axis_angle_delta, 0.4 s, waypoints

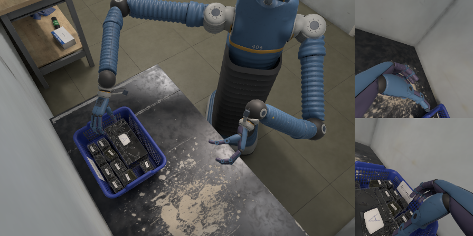R 677 -693 178, 33 16 -93, 92 -28 28, 86, tips 15 -18 142, 23 82 142, 6 84 142, -10 85 137. L 798 -165 352, 41 -88 -25, -78 -48 41, 62, tips 15 -2 143, 23 -78 142, 6 -79 142, -10 -82 137. Camera 1334 -234 1426, -52 -9 -85, -17 98 0

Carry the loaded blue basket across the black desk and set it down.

right position: -0.2 -3.5 0.0; rotation: -0.73 -0.06 0.68 17.3; gripper: 6.8; thumb: -0.1 1.8 0.0; index: 0.0 -0.1 0.0; middle: 0.0 -0.4 0.0; ring: 0.0 -0.4 0.0
left position: 1.3 -7.4 -4.0; rotation: 0.83 0.56 0.00 8.0; gripper: 6.4; thumb: 0.0 0.0 -0.1; index: 0.0 -0.3 0.0; middle: 0.0 -0.2 0.0; ring: 0.0 0.0 0.0
